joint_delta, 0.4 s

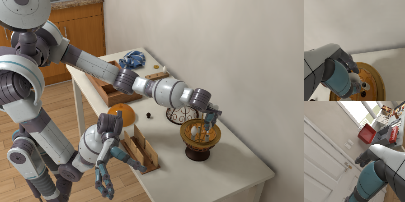R joints 30 -1 22 133 -63 -81 101, 490 -588 479, 69 -68 -25, -70 -72 0, 119, tips 21 -14 152, 30 130 154, 6 130 155. L joints 69 -1 -46 57 2 -106 89, 867 9 219, 0 -1 -100, -50 -87 1, 23, tips 22 -36 153, 34 -79 154, 8 -80 154. Torso joints 562. Base. Camera 558 -1369 1379, 1 80 -59, 100 1 2

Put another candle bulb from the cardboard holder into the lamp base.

L497495502489500509502485t501490497i499505499m500505498 B500500500
